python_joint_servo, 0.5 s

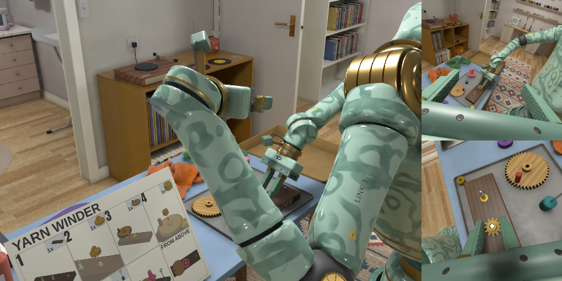R joints 67 23 -102 89 -124 34 -16, 430 43 59, 11 60 -79, 98 -19 0, 27. L joints -12 47 58 130 -83 107 -72, 295 337 454, 36 -88 -31, -93 -38 1, 110. Torso joints 308. Camera -172 878 712, 63 -65 -43, -72 -69 -1
right.servo_j([1.162, 0.400, -1.777, 1.551, -2.172, 0.598, -0.283])
right.gripper.move(0.027)
left.servo_j([-0.203, 0.828, 1.019, 2.265, -1.455, 1.861, -1.264])
left.gripper.move(0.110)
torso.move(0.308)

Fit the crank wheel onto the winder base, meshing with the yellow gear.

right.servo_j([1.201, 0.474, -1.752, 1.724, -2.293, 0.696, -0.164])
left.servo_j([-0.231, 0.803, 0.875, 2.373, -1.648, 1.683, -1.099])
left.gripper.move(0.046)
